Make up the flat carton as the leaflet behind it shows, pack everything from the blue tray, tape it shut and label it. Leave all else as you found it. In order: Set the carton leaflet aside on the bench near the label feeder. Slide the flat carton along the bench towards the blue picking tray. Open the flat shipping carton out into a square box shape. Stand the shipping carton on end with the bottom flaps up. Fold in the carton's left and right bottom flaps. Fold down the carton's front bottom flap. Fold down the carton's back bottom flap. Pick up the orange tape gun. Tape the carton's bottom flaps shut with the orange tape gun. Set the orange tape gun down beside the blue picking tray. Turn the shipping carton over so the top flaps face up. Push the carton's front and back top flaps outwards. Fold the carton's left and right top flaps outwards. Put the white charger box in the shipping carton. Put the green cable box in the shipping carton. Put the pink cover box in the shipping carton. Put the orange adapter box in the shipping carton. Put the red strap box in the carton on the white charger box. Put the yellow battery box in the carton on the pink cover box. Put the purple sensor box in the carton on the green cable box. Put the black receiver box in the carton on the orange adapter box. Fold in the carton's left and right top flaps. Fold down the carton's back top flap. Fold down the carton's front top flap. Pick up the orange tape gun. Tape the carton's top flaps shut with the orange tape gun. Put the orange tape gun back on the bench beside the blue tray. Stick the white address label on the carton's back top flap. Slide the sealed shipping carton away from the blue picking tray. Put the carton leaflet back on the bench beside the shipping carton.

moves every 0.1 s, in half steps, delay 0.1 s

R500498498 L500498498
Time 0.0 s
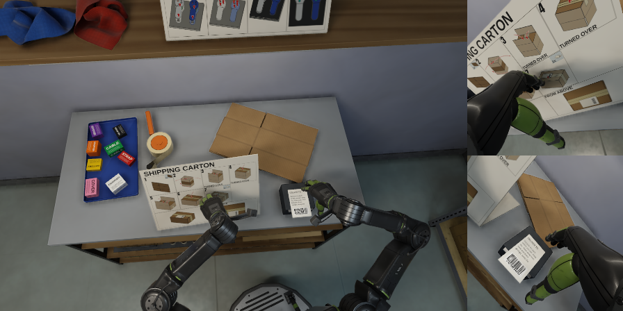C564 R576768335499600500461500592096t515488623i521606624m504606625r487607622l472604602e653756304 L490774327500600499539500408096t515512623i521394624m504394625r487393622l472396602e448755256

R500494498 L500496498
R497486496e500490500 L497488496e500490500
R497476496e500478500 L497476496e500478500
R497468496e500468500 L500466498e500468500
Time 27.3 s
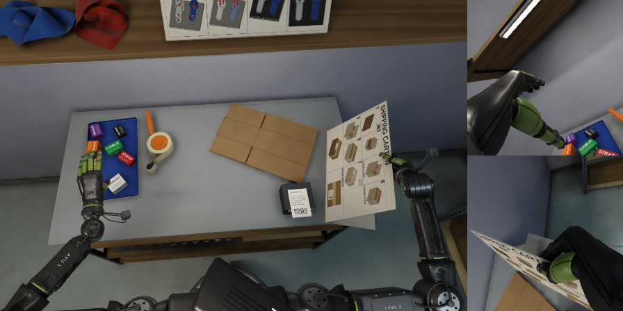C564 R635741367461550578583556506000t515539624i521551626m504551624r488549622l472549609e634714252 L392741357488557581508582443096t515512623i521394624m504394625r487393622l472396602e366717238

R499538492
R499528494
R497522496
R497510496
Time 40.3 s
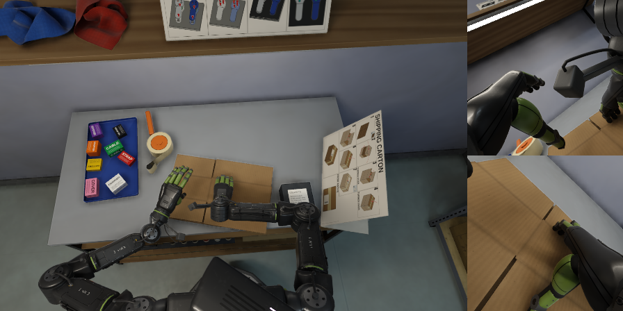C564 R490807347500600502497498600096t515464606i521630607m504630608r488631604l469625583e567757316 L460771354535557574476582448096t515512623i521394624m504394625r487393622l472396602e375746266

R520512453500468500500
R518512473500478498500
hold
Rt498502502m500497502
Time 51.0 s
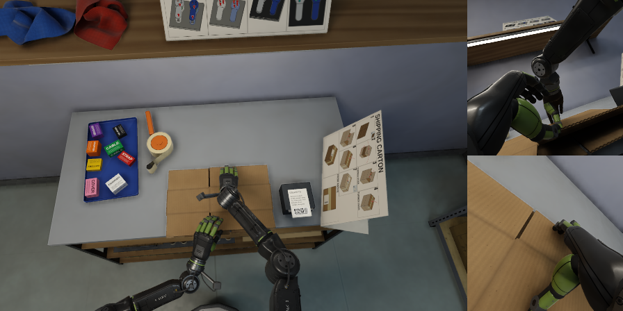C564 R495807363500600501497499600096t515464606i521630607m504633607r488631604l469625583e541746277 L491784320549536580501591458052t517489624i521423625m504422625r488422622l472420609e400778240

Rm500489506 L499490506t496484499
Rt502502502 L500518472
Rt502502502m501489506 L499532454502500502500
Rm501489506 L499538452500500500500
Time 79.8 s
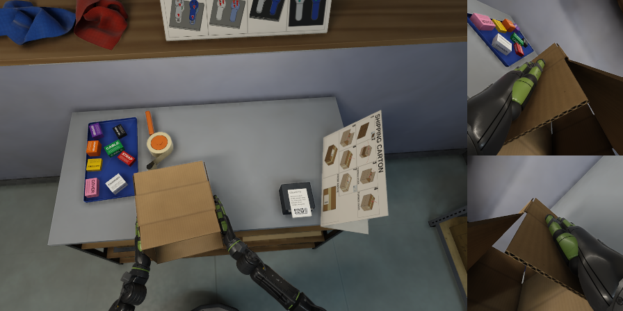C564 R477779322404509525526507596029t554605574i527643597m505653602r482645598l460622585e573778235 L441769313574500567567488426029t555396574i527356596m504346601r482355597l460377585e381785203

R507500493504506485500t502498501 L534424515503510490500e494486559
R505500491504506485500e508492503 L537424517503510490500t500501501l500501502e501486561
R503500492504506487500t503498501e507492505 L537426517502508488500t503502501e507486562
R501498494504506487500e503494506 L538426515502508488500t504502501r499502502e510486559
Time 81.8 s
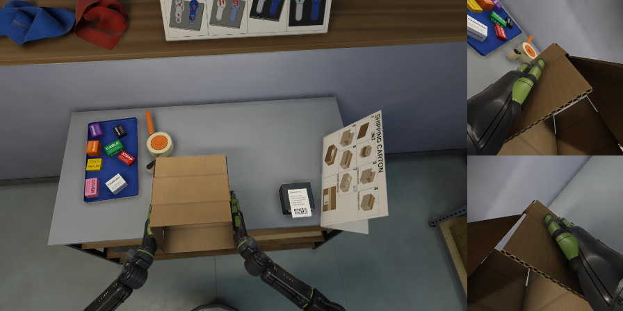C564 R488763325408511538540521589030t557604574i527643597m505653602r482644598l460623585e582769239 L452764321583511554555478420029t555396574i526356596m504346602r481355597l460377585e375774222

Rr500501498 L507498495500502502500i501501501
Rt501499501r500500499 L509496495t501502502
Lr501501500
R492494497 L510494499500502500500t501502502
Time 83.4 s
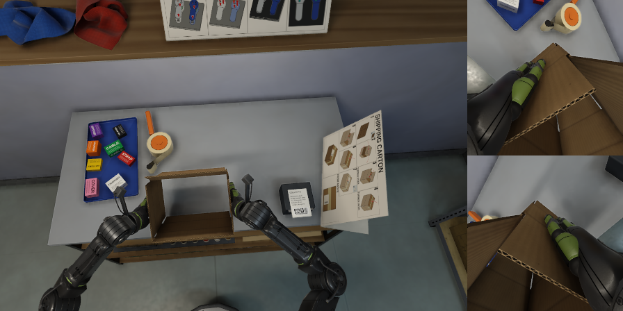C564 R487749334410542512543581540029t555604575i527643597m504653602r482645597l460623585e571741269 L450749329586543528550419469030t555396575i527356597m505346602r482356597l460377585e380745254

R490500516455498494500 L508500515457504496500m500502501r500501502
R490506516457498494500t502499500r501500500 L508506517457502496500t502501501r500502503
R490510516457498496500 L506510517457502496500i500502502r501501502
R490512516457498496500 L506510517459504496500i500502502m500502502
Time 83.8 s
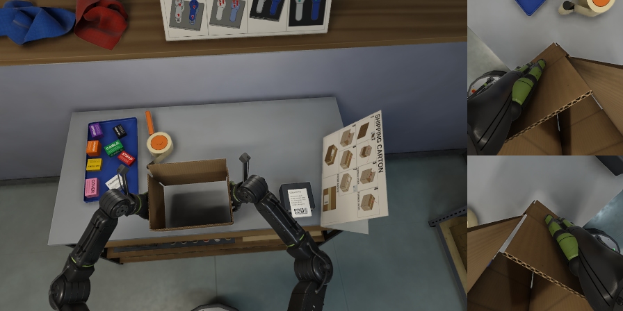C564 R486751337412547499546588515029t556604574i527643597m505653602r483645597l460623585e559735276 L450751333587547515548413494029t556396575i527357597m505347602r482355598l460377585e389738262

R491506509471498498500t501499501 L507506509473504496500r501501501
L510500501490502497500t501501501i501500500r500504504
Rr499500501 Lr500503503
R493494491500498500500 L509494495r500501501
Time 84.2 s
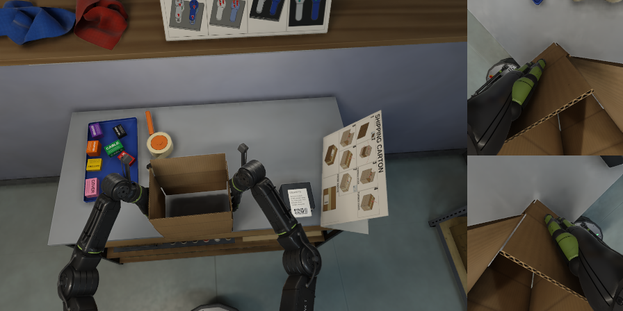C564 R486752339412547493547588504030t556604574i527644597m505653601r483646597l460623585e554732278 L450753334587548509548412505029t556396574i527356597m505348602r483356599l460377585e393735265

Rt500499501m499500501 Lr500500499
Lm500501502 B505500499
Rr500497503 Li500500499 B514500497
Rt499500501m500500499 Lm500502503r500501501 B525500496
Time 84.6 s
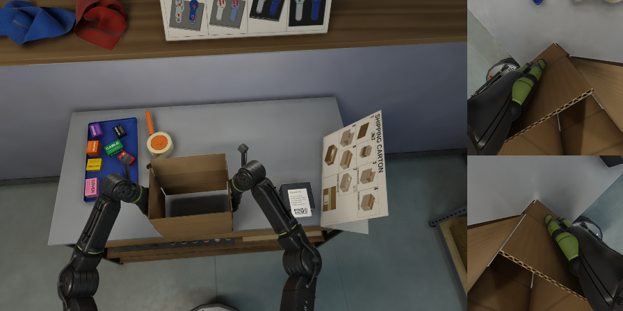C564 R486752340412547493547588504030t555604574i527644597m504654602r482645598l460623585e554732281 L450752336587548509547412505029t556396574i527356597m505347602r483355597l460377585e394735268

Rm500499500 Li500501500m500501502r500500501 B534501495
Rr500501498 Lm500501501 B541501495
Rt500499501 Li500500501r500501502 B543501494
Li500499500r500501501 B540500494
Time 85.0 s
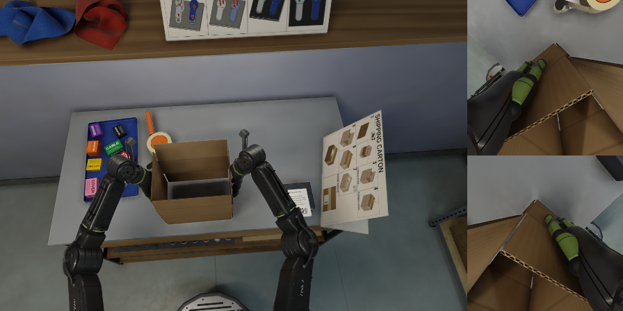C564 R487753359412547494547588503029t555604574i527644597m504653602r482645597l460623585e553732296 L450753355588548507547412505029t555396574i527356596m505347602r482355597l460377585e393735286

Li499500501m499501501 B534500495
Rm500499501r500500501 B526500496
Rt501499501m500499502 Li500501501 B515501498
Lr500501501
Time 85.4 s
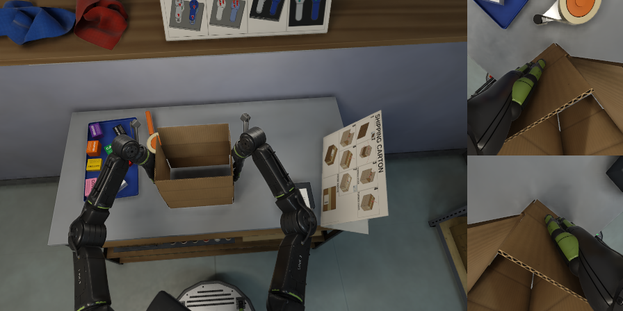C564 R488753370412547495547588502030t555604574i527643597m505653602r482646597l460623585e554732306 L452753367588548506548412504029t555396574i527356597m504347602r482355597l460377585e393735298

Li500500499
Rt501499501m499499501r500500499 Li500501500
Rm499500500r500501499 Lm500501502
Rt500499501r500499500 Lt501502501i500500501
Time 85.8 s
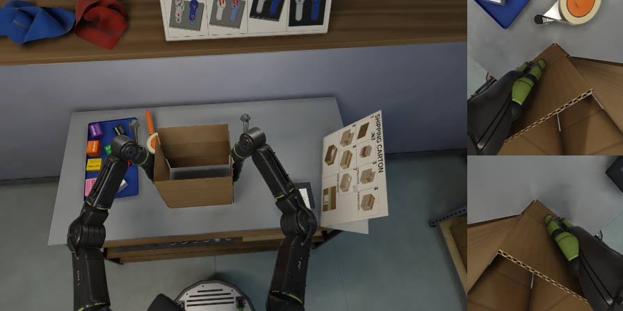C564 R488752368412547495547588503030t556604574i527643597m505654602r482646596l460623585e554732306 L451752365588548506547412504029t555396574i527357596m504347602r482355597l460377585e393735298

hold
Rt499500501r500499501 Lm500499500
Rt500499501 Lt503502501
Rt499500501 Lt505503501m499500500
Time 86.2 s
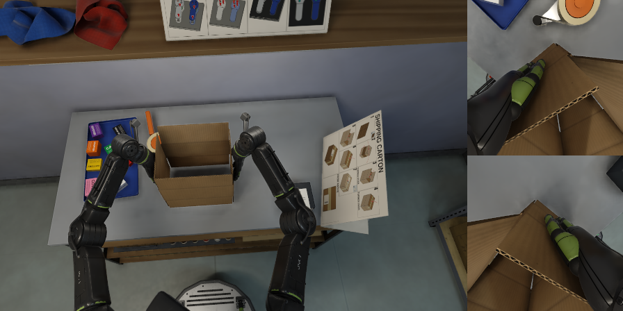C564 R488752369412547495547588502030t555604574i527643597m504654602r482645597l460623585e554732307 L451753366588548506547412504030t555397574i527356597m505346602r483355598l460377585e393735298

Rt498500501 Lt505503501i500501501m500501501
R490500487502498500500t499500501 L507500489t505502501
R484510472504498499500t498500501 L502510471504502499500t499500502i499501500m499500500
R480518460504496501500 L498518460506502499500m499501500r498500500
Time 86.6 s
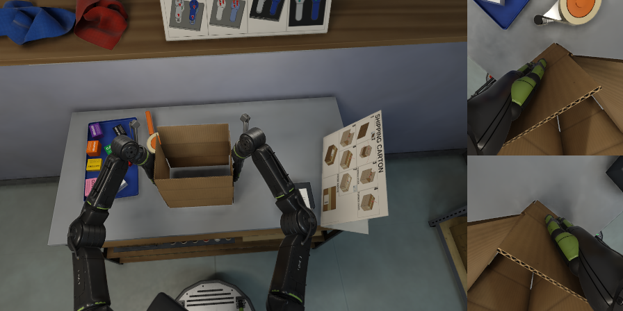C564 R487754367412547496547588503030t554604574i527643597m504654602r482645597l460623585e555734306 L451754364587548507548412503030t557397574i527357597m505347603r483355598l460377585e390737297

R481522464504496501500m501500500 L499522466t500501501i499500499m499500499r499500500
R489518477 L499518478t500500501i500501500m500500499
R505508491 L492506489t499500501i500500501m500499498
R518498497498498500500 L485496496500502498500t501501501m500499498
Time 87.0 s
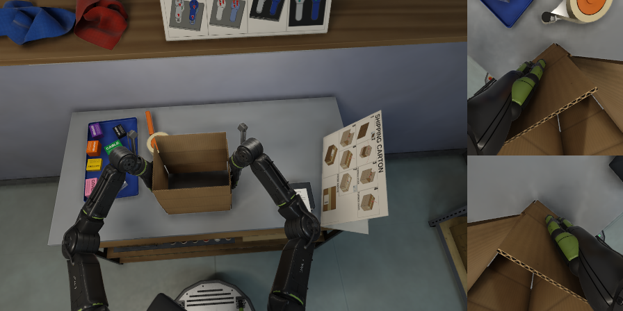C564 R487758363412547496547588505030t553604575i527643597m505654602r482645597l460623585e558738303 L448758359588547507547412501029t555396575i526357597m504348604r482355598l460377585e386742293

R524492501 L477492497t500500501m500499497
R524492499t500501500 L477494495t501500499m500497496
Rt501501500 L485496496t500499499
Rt502500499
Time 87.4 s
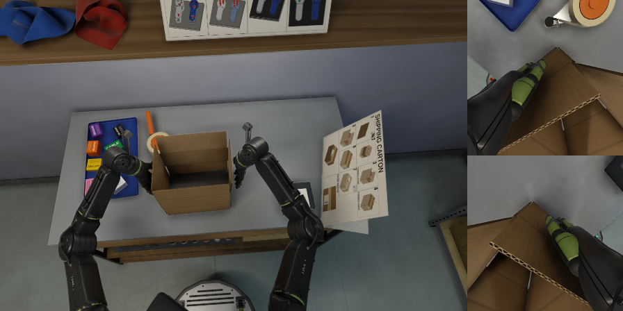C564 R491757363412547495547588505029t554604575i527643597m505654602r482645597l460623585e560737303 L445757359588547507547412501029t556396575i526357597m504349605r482355598l460377585e384741292

hold
hold
Lt501500500
hold
R501496496 L503496493
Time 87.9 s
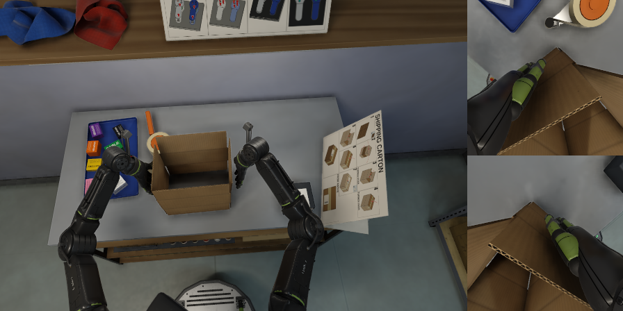C564 R490757363412547495547588505030t555604574i527643597m505654602r482645597l460623585e560737303 L445757359588547507547412501029t557397574i526357597m504349605r482355598l460377585e384741292

hold
Lt498499500
hold
hold
R498454498502500500500 L502452498502500500500t501500500
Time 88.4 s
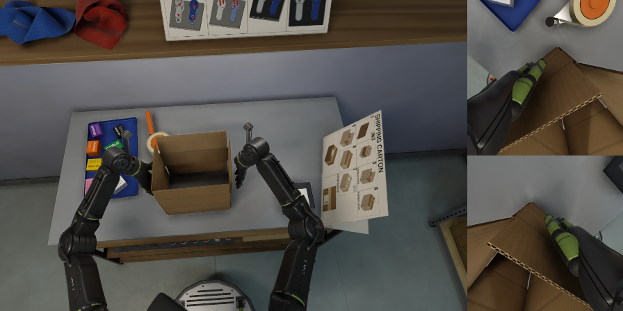C564 R491757363412547495547588505030t555604574i527643597m505654602r482645597l460623585e560737303 L445757358588547507547412501028t556396574i526357597m504349605r482355598l460377585e384742292

R494408499506498501500 L506406499504498499500
R492390497508496501500 L508388497506498501500e501426518
R492394497506498501500 L508392497506498501500t499500500e494414513
R488396498506498501500e478434515 L508396499506496501500e502420512
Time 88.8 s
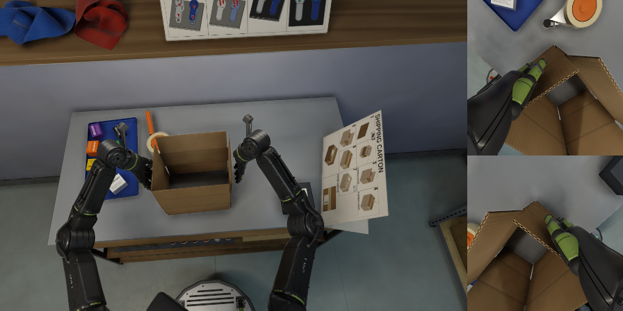C564 R489736363412547496546588510030t555604574i527643597m505654602r482645597l460623585e558727306 L446735359588547510547412499029t558397574i526357597m504349605r482355598l460377585e384727295

R481408497e479430511 L516408500506498501500t498499500e512428512
R463440495502498500500e487460508 L536440501504500499500t499499500e522444511
R445478494e463474511 L557476502t499499500e533468516
R434508493 L567508505t499500500m501499499
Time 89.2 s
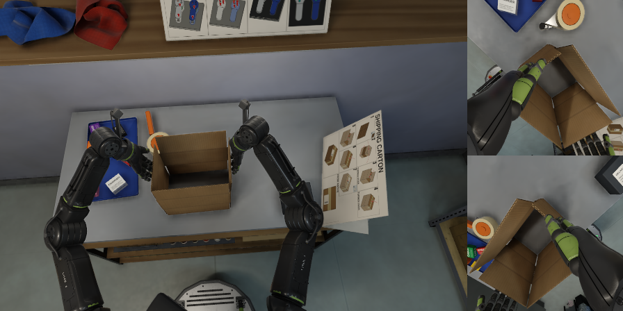C564 R483723362412547496546588512031t555604574i527644595m505655600r482645597l460623585e552716308 L452722359587547512548412497029t556396574i526357597m504346602r482355597l460377585e388715298

R432526491 L567526505m501504504
R438542491i500498503m499495505 L561542501t497499500m501504504r501501502
R448556491m499494507 L553554501t499500500m501505505r501502503
R465566493i500499501r500499501 L538564501
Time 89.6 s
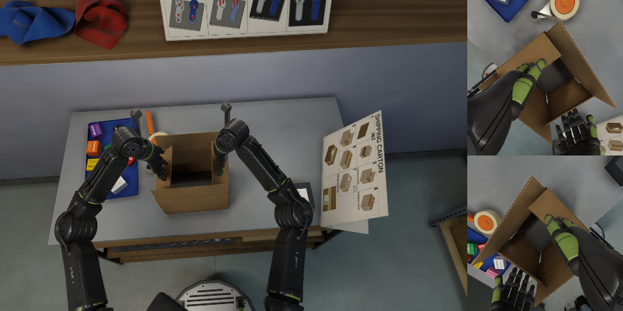C564 R471729362413549496548587512032t555604574i527644597m505658595r482645597l460623585e546720310 L464729361587548512549413497032t555396574i526357597m504341595r482354596l460377585e394719300

R479558495m499492510 L524556499m501508509r500500499
R506504499i500500499m499491511 L498502498t501500500m500509511r500500499
R529442502i500501499m499494507 L471442496m499508509
R536404501 L463406493m500504505
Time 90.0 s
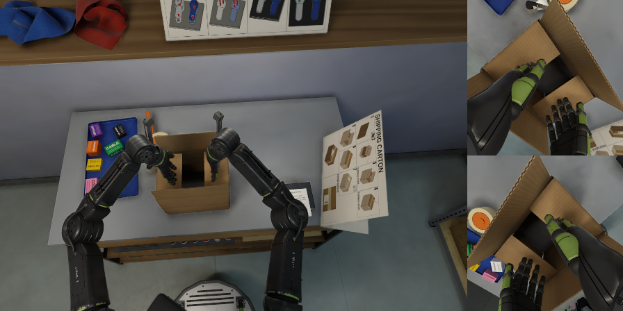C564 R469734362412548495547587512027t555604574i527643597m504650606r482645598l460623585e547721310 L466733361587548512548413497029t556396574i526357597m504348603r483355597l460377585e393720300

R530400496 L471400492m500504504
R525408492502494502500m500503497 L481408493502504502500m500499499
R524424486504484499500m500504496e499440494 L485426494505510509500m500496497e514442496
R527456476507468495500e517444490 L487458494513518518500m500496496e505444493
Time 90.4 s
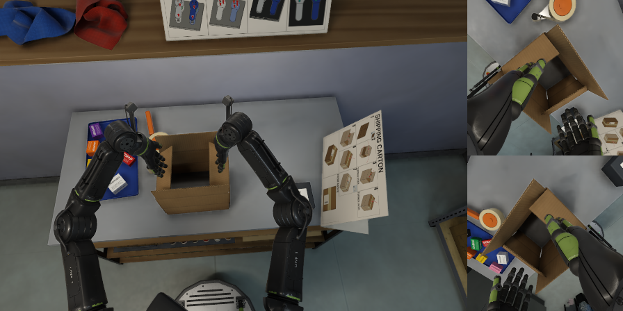C564 R476714361412547493546588514028t555604574i527644597m504651605r482645597l460623585e546708309 L460714360587548511549413495027t556396574i526357597m505351606r483355597l460377585e395707300

R531484465513452492500m501502498e529464488 L489490493518526526500m500497497e501460492
R532500457515444492500e534474485 L491506493520532529500
R532502455513442492500e530474486 L493510491523534531500
R530502453513442492500e524474486 L493508491523532533500e495476493
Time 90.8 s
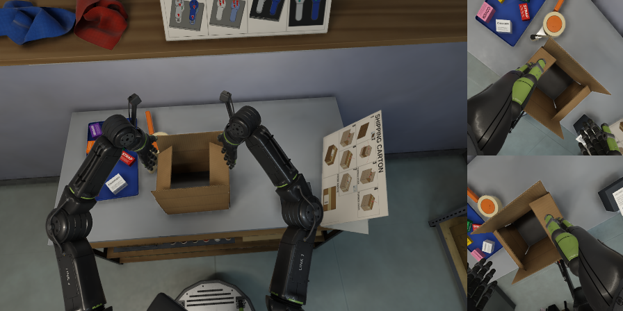C564 R483711352422554468541583538030t555604574i527644597m505653602r482645597l460623585e554701306 L457712359577564501561426472029t556396574i526357597m505347602r483355597l460377585e395701299

R528502454515442492500e524472484 L491510491523532531500e493474491
R527502452515442492500e522472485 L490510489521532531500
R529502451513442490500e518474485 L492510489521532531500
R529504451513440490500e518474483 L492508489521532531500
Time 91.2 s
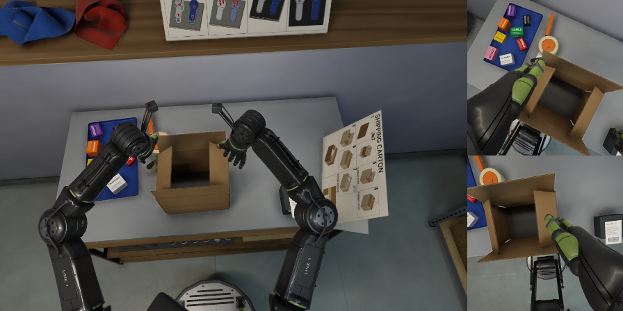C564 R491713340450564442522574563030t555604574i527644597m505654602r482645597l460623585e560695302 L454716357556583496566452443029t556396574i526357597m505347602r483355597l460377585e393697297

R527504452515440492500e520478483 L492510489521532531500
R525502450515442492500e520478483 L492510489523534531500
R527502448515442490500e520480483 L492512489523534531500
R527502448515442490500e520480481 L492512487521532531500
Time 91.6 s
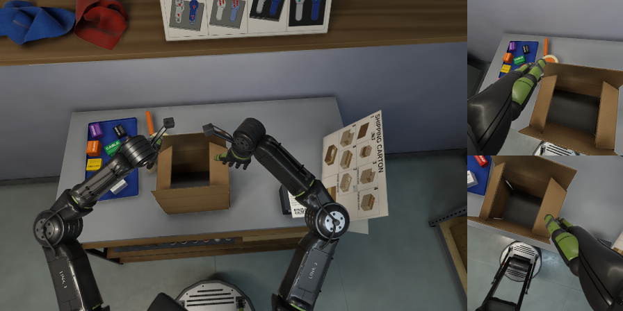C564 R498714331478572435498567574030t555604574i527644597m505654602r482645597l460623585e565690298 L452718355537593498559475423029t556396574i526357597m505347602r483355597l460377585e390696295

R525502448513442492500e520482481 L492512487521532531500
R527502448513442492500e522490483 L492512487523532531500
R525504446513444492500e522488481 L492512489521534531500
R519506451513448492500e519484479 L497512490518536528500
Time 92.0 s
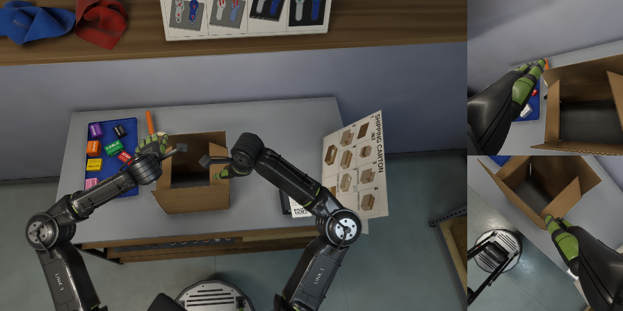C564 R506716319515580442466559573030t555604574i527644597m505654602r482645597l460623585e570687293 L449722353511599509537504407029t556396574i526357597m505347602r483355597l460377585e386695293

R512508454513456494500e518492483 L499512492518538524500
R501512462512466496500e513500490 L501512496513544520500e477524495
R492516469512476498500 L506512501508550517500
R479520477510488501500 L511512508502556512500
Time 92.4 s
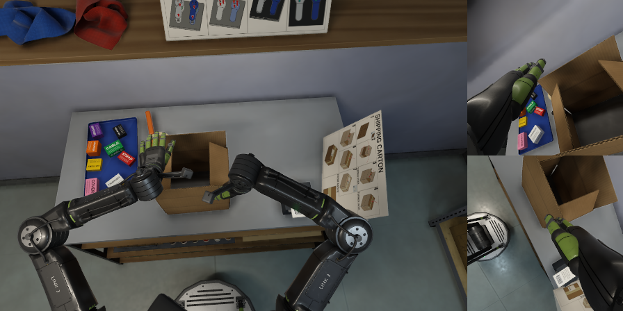C564 R507719311532584457449554567030t555604574i527644597m505653602r482645597l460623585e574685290 L450725353500598517503517402029t556396574i526357597m505347602r483355597l460377585e381699292

R469522482508498503500 L516510512497560508500
R462526487507504505500 L520508513495562505500
R458526490507508505500 L522510513495564505500
R458526490509508505500 L522508513495564505500
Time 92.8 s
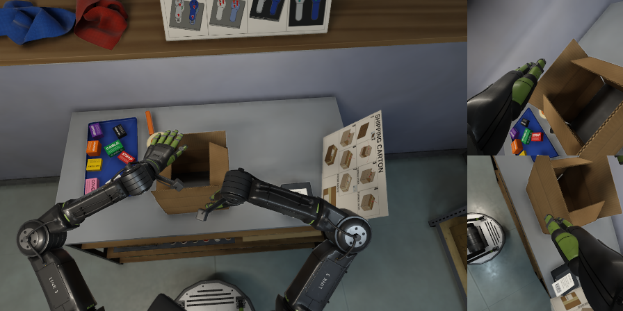C564 R501724309529587461448549570030t555604574i527644597m505653602r482645597l460623585e571686292 L453727356501599514463514408029t556396574i526357597m505347602r483355597l460377585e379705292

R460528488509508505500 L522508513493564505500
R460528488509508507500 L522508515493564505500
R460526490509508507500 L524508515495566505500e542512524
R460526490507508507500e475512520 L524510515495566505500
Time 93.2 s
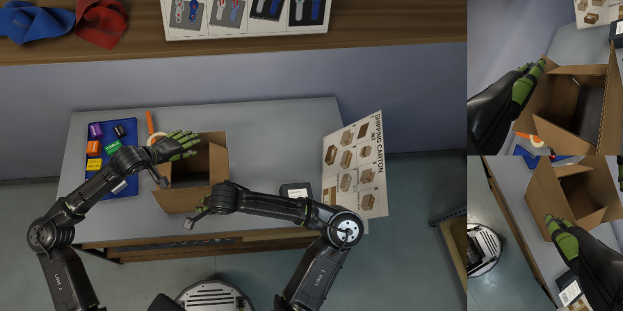C564 R491731307524591465450542576030t555604574i527644597m505653602r482645597l460623585e567686295 L458730359503600507424507436029t556396574i526357597m505347602r483355597l460377585e385708296

R460528490507508505500e475510520 L524508515495566505500
R458528490509506505500 L524510515493566507500
R462524489507506505500 L522510513495560507500
R479514491505504505500 L513504506499538504500
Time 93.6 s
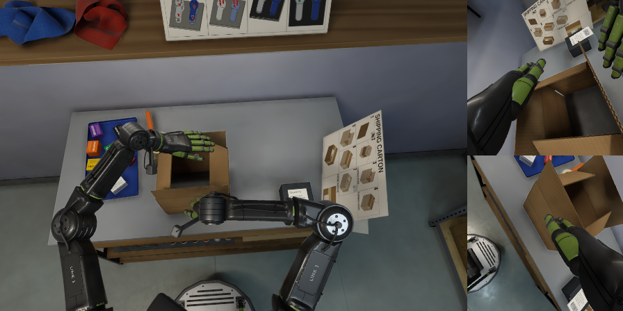C564 R481738305518593469453536581030t555604574i527644597m505653602r482645597l460623585e562688298 L464733363501600500401501485029t556396574i526357597m505347602r483355597l460377585e403708303

L504498499
R499498496 L497498496500500500500
hold
R498498498
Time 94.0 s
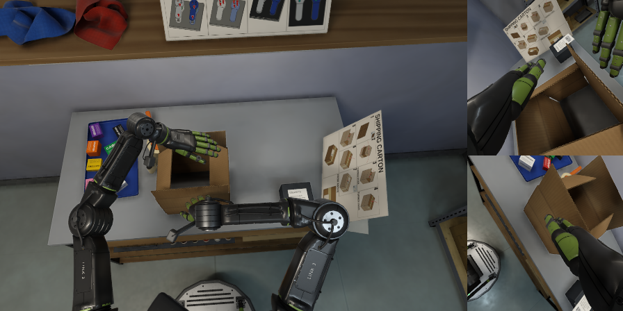C564 R481738305516594470453534582030t555604574i527644597m505653602r482645597l460623585e561688299 L465733363500600500400500491029t556396574i526357597m505347602r483355597l460377585e406708303

hold
hold
R500498500 L497498496
L497498496
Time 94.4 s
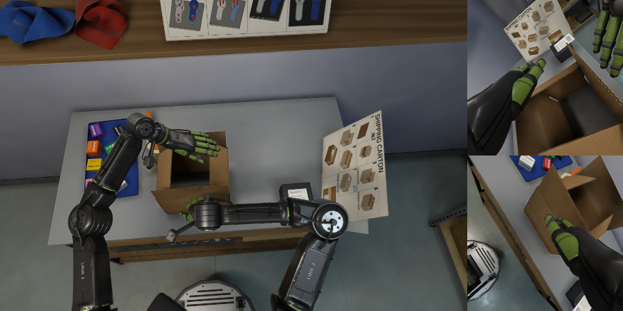C564 R480738305516594470453534582030t555604574i527644597m505653602r482645597l460623585e561688299 L465733364500600500400500490029t556396574i526357597m505347602r483355597l460377585e405708303

hold
hold
Lt504502500
Lt521518507i499504503m500503502r500501501
Lt530549523i497506505m500510505r502504503l502500500
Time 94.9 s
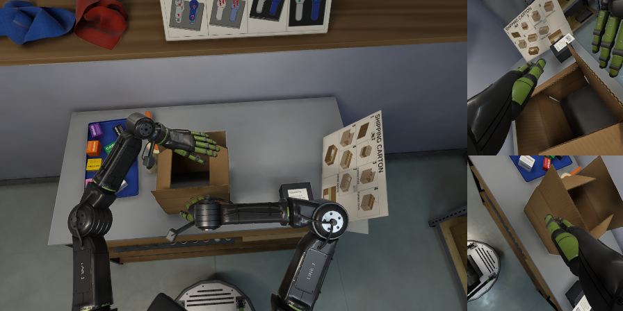C564 R480738305516594470453534582030t555604574i527644597m505653602r482645597l460623585e561688299 L464733364500600500400500490030t557397574i526357597m505347602r483355597l460377585e405708303

Lt514582537i495509507m500516506r503506504l505499499
Lt473602535i496510507m499515503r504511506l507499499
Lt433596514m499513501r503507503l507498498
Lt439562497i499504502
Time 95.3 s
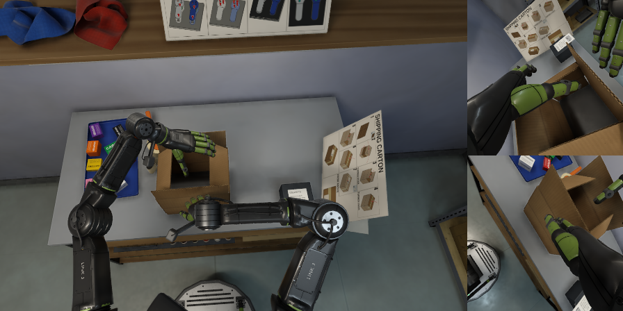C564 R480738305516594470453534582030t555604574i527644597m505653602r482645597l460623585e561688299 L465733364500600500400500490096t567489616i522368606m504364608r486365603l466376584e405708303

Lt463532488r501503501
Lt487512492
L500502498
R496498501500502498500 L501534506r500501500e504512501
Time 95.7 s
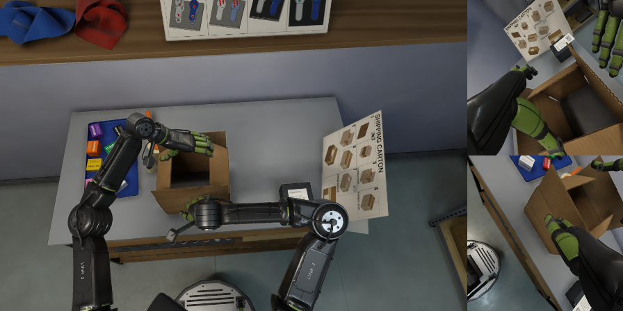C564 R480738305516594470453534582030t555604574i527644597m505653602r482645597l460623585e561688299 L465733364500600500400500490096t516536608i521370607m504370608r487369604l469375583e405708303

R491498505 L502572516500502500500e513530506
R491498507500502500500 L500582516e511542505
R495498505 L501574508e505536505
R498498502 L500566500e496536503
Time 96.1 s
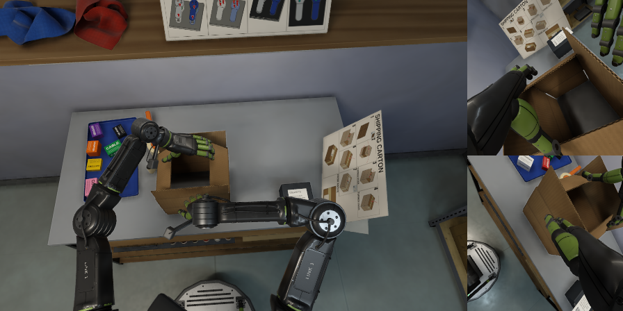C564 R479738307517594470455534582030t555604574i527644597m505653602r482645597l460623585e560688299 L465749367500600499400500491096t515537607i521370607m504370608r487369604l469375583e406715304

R500496500 L499564496t498500500
R500496500 L497564496m501500500
R499496506 L496564499
R502498526 L496550499
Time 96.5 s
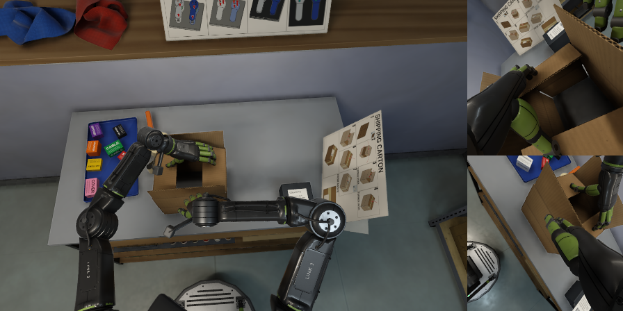C564 R479738307516594470455534582030t555604574i527644597m505653602r482645597l460623585e560688299 L466760367500600500400500491096t513536607i521370607m504369607r487369604l469375583e405722304

R505498548 L494528499t500500499
R506498560 Lm500501502
R506498558
R505498538m498500500 Lt504501499m502503503
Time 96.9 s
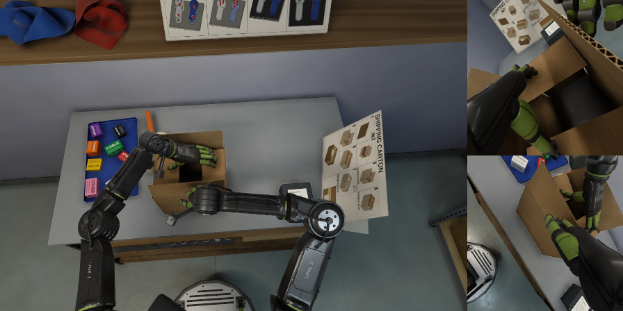C564 R480738317516594470454534582029t555604574i527644597m507652604r485643600l460623585e560691300 L465764367501600500400501491096t510535606i521370607m502367606r487369604l469375583e405724303

R502498516m496501498r496503496 Lt508501499
Rr496504495 Lt510502499m503505503
Rm495502497 Lt511502499m503505503
R501500504m495504495r496506494 Lt511502499m503505504
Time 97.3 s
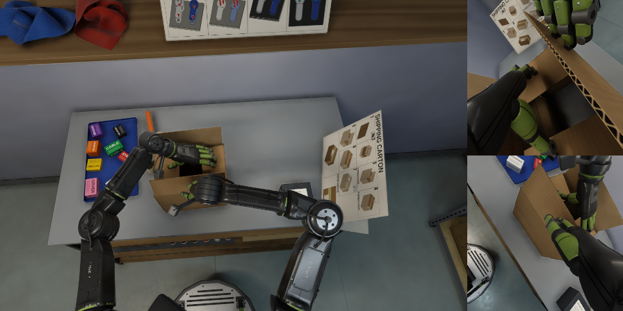C564 R480737321517594470454534582028t555604574i527644597m507650605r484642601l460623585e560691301 L465764367501600501400501492096t511536606i521370607m503368607r487369604l469375583e405724303

R499508524m495504495r496506493e494500503 Lt510502499m503505504
R497516547500500500500m495504495r496506493 Lt510502499m504505504
R497526551 Lm504505503
R499538547500500498500m496504496r498504495 Lt507500500
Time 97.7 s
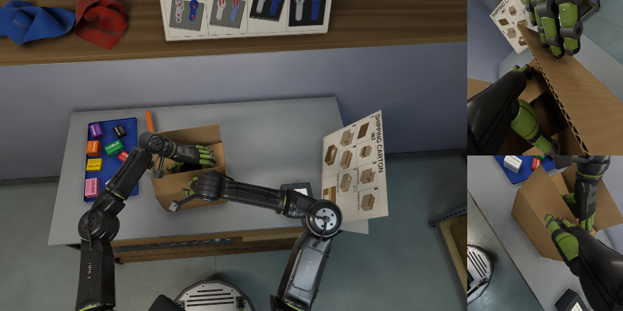C564 R480740328516594470453534581028t555604574i527644597m505650604r480646596l460623585e558693302 L465764367501600501400501492096t516537605i521370607m504369608r487369604l469375583e405724303

R501546534500500498500r502500499
R503550522m494505495r503499501 Lt505499500
R506560513r503498503 Lt504499500
R505568507m492509491 Lt503500500i504498499m499504502
